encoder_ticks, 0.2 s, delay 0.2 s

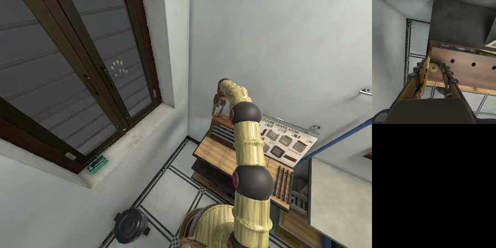R joints -9 52 9 51 0 67 17, 821 123 310, 0 0 -100, -15 -99 0, 33. Torso joints 401. Base. Camera 58 211 1057, 62 14 -77, 22 -97 0
1948,2639,2151,2631,2048,2814,2244,33,401,0,0,2048

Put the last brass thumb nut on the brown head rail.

1960,2553,2162,2696,2050,2823,2176,38,401,0,0,2048
